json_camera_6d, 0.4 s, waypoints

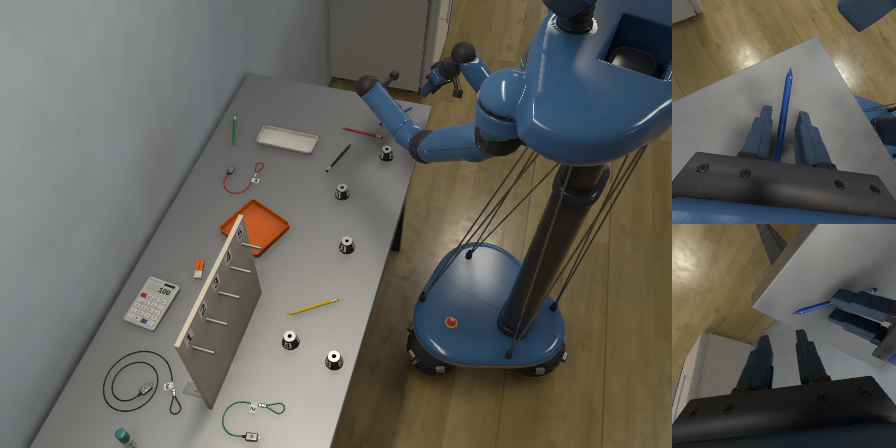R 317 -456 2063, -34 31 89, -81 38 -45, 30. L 212 -389 2101, 50 20 84, 58 65 -50, 30. Base. Camera 1476, -2 -60 -80
{"right": {"position": [0.317, -0.456, 2.063], "rotation": [0.477, 0.870, -0.121, -0.809, 0.382, -0.447], "gripper": 0.030}, "left": {"position": [0.212, -0.389, 2.101], "rotation": [0.646, -0.735, -0.207, 0.576, 0.647, -0.499], "gripper": 0.030}, "base": [0.000, 0.000, 0.000]}

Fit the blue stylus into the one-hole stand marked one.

{"right": {"position": [0.317, -0.456, 2.063], "rotation": [0.477, 0.870, -0.121, -0.809, 0.382, -0.447], "gripper": 0.030}, "left": {"position": [0.212, -0.387, 2.104], "rotation": [0.646, -0.735, -0.207, 0.577, 0.647, -0.498], "gripper": 0.030}, "base": [0.000, 0.000, 0.000]}
